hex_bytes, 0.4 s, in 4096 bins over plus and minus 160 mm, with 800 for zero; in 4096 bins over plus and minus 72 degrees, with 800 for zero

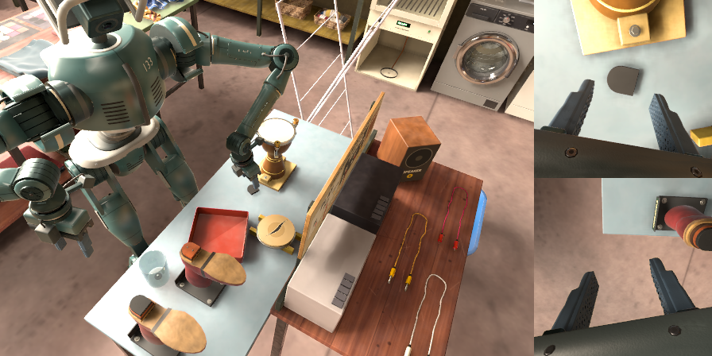R -388 709 404, -2 100 -7, 97 0 -24, 55. L -15 978 847, 18 97 15, 61 0 -79, 59. Base. Camera 1697, 3 75 66, 100 -4 0

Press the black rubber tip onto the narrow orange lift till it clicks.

8008008008008008007F97F77F89A580080080075E800800800
